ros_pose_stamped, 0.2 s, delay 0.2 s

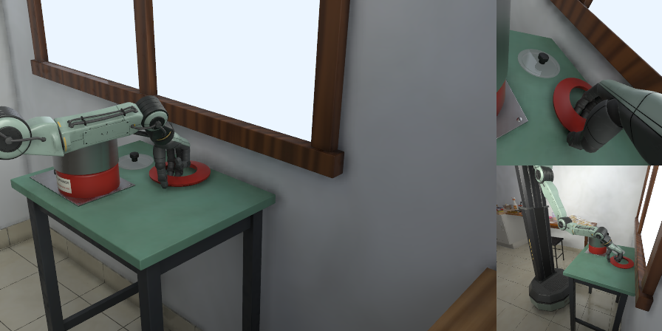R 711 85 20, 0 0 -100, 78 62 0, 37, tips 20 24 149, 31 81 150, 8 80 150, -13 48 80. Base. Camera 123 -1232 665, 50 77 -39, 84 -54 1
pose: {position: {x: 0.7115, y: 0.0846, z: 0.0200}, orientation: {x: -0.435, y: -0.901, z: 0.002, w: 0.001}}
gripper: {position: 0.0371}
thumb: {thumb_x: 0.0197, thumb_y: 0.0242, thumb_z: 0.1488}
index: {index_x: 0.0310, index_y: 0.0807, index_z: 0.1496}
middle: {middle_x: 0.0085, middle_y: 0.0801, middle_z: 0.1500}
ring: {ring_x: -0.0134, ring_y: 0.0481, ring_z: 0.0797}
base: {forward: 0.0000, left: 0.0000, turn_left: 0.000}

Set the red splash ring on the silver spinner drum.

pose: {position: {x: 0.7111, y: 0.0844, z: 0.0191}, orientation: {x: -0.435, y: -0.901, z: 0.002, w: 0.001}}
gripper: {position: 0.0190}
thumb: {thumb_x: 0.0207, thumb_y: 0.0465, thumb_z: 0.1438}
index: {index_x: 0.0299, index_y: 0.0693, index_z: 0.1476}
middle: {middle_x: 0.0075, middle_y: 0.0730, middle_z: 0.1469}
ring: {ring_x: -0.0134, ring_y: 0.0481, ring_z: 0.0743}
